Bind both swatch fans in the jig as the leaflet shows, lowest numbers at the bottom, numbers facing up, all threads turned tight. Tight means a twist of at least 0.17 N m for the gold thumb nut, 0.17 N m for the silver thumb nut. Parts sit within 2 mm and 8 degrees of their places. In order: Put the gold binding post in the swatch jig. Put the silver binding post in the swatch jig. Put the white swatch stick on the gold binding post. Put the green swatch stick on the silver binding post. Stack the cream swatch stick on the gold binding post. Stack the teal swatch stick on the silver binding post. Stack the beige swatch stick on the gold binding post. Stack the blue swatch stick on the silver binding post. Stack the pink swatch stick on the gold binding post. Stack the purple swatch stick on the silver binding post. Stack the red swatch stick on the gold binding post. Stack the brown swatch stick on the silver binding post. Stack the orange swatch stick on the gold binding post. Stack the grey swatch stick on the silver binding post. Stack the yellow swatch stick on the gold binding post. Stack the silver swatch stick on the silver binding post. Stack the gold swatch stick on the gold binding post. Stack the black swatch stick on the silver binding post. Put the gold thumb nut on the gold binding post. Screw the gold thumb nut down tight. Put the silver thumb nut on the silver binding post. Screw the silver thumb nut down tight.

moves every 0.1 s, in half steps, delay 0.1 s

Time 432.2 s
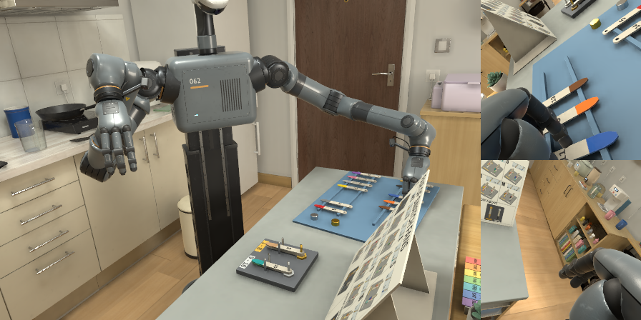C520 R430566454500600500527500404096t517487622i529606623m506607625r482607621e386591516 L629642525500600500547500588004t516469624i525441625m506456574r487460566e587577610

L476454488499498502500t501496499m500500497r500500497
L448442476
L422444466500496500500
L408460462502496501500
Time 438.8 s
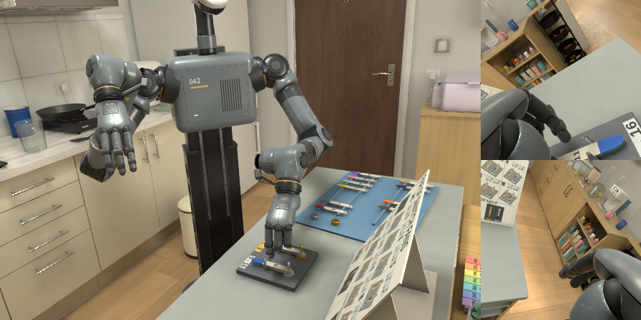C520 R429566454500600500527500404096t517487622i529606623m506607625r482607621e386591517 L513630447497600498532503595014t517475624i525433625m506456575r487460566e560597553

L571498590501504498500
L570502589
L568502588503504500500
L567502589503504500500
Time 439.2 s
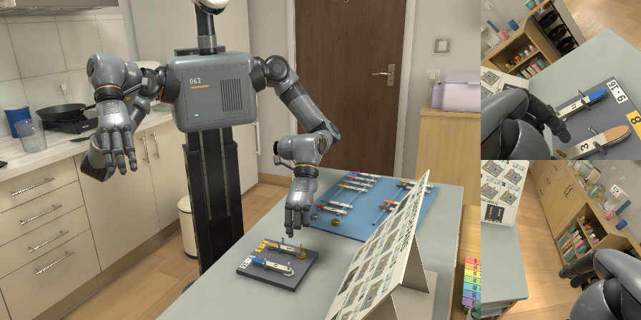C520 R430566454500600500527500404096t517487622i529606623m506607625r482607621e387591517 L529628467497600498534503594014t517475624i525433625m506456575r487460566e571598572

L567502589501504498500
L568502591501504498500
L570502589503504500500
L568502588503504500500e520456600
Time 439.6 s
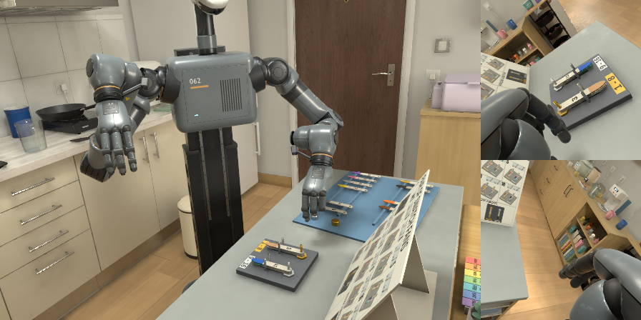C520 R430566454500600500527500404096t517487622i529606623m506607625r482607621e387591517 L543628486498600499536502593014t517475624i525433625m506456575r487460566e579592594

L568502588
L568502588501504498500
L568500588
L568500588501504498500
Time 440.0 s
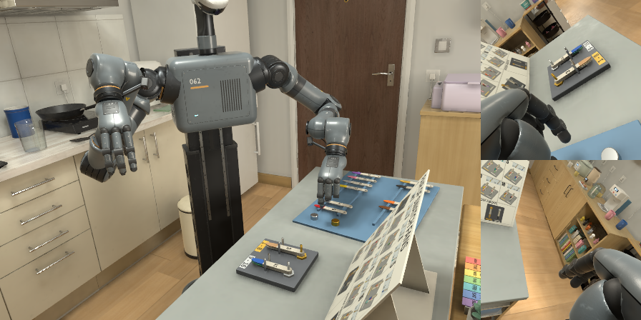C520 R430566454500600500527500404096t517487622i529606623m506607625r482607621e387591516 L556628503498600499538501592014t517475624i525433625m506456575r487460566e582581615

L568502588e479446581
L570502589503502500500e470454576
L568502588503502500500
L566502587501504498500
